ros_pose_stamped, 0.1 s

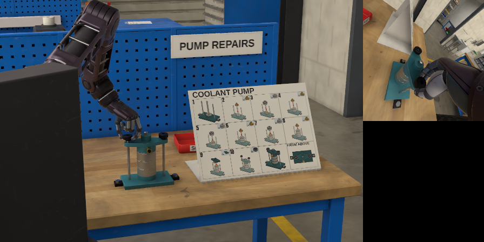R 243 -564 160, 0 0 -100, -87 -49 0, 26, tips 12 18 104, 20 57 105, 5 57 105, -8 34 55, -18 32 50. Base. Camera -1010 488 712, 67 -68 -30, -72 -70 0
pose: {position: {x: 0.2435, y: -0.5638, z: 0.1601}, orientation: {x: 0.863, y: -0.505, z: 0.001, w: 0.002}}
gripper: {position: 0.0263}
thumb: {thumb_x: 0.0121, thumb_y: 0.0177, thumb_z: 0.1044}
index: {index_x: 0.0197, index_y: 0.0567, index_z: 0.1052}
middle: {middle_x: 0.0055, middle_y: 0.0566, middle_z: 0.1047}
ring: {ring_x: -0.0084, ring_y: 0.0337, ring_z: 0.0553}
little: {little_x: -0.0181, little_y: 0.0324, little_z: 0.0498}
base: {forward: 0.0000, left: 0.0000, turn_left: 0.000}

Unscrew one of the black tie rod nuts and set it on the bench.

pose: {position: {x: 0.2444, y: -0.5646, z: 0.1598}, orientation: {x: 0.886, y: -0.464, z: -0.002, w: 0.000}}
gripper: {position: 0.0077}
thumb: {thumb_x: 0.0144, thumb_y: 0.0417, thumb_z: 0.0975}
index: {index_x: 0.0188, index_y: 0.0469, index_z: 0.1022}
middle: {middle_x: 0.0045, middle_y: 0.0478, middle_z: 0.1012}
ring: {ring_x: -0.0083, ring_y: 0.0337, ring_z: 0.0531}
little: {little_x: -0.0176, little_y: 0.0329, little_z: 0.0477}
base: {forward: 0.0000, left: 0.0001, turn_left: 0.000}
